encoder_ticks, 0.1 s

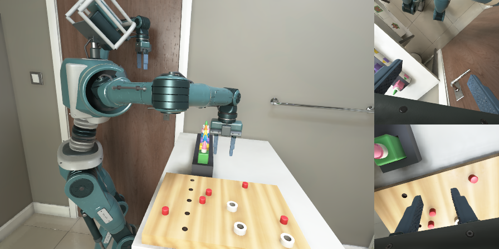R joints 117 73 -121 103 -84 83 -26, 427 -401 156, 1 -1 -100, 81 -59 1, 47. L joints -17 140 65 115 149 -95 65, 266 147 427, 0 0 -100, 0 100 0, 110. Torso joints 441. Base. Camera -46 -980 479, 45 84 -29, 89 -45 7
3379,2873,671,3217,1089,2997,1753,47,1857,3645,2790,3355,3741,972,2787,110,441,0,0,2048

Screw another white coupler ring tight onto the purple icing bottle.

3374,2950,674,3197,1059,3013,1555,47,1857,3645,2790,3355,3741,972,2787,110,441,0,0,2048
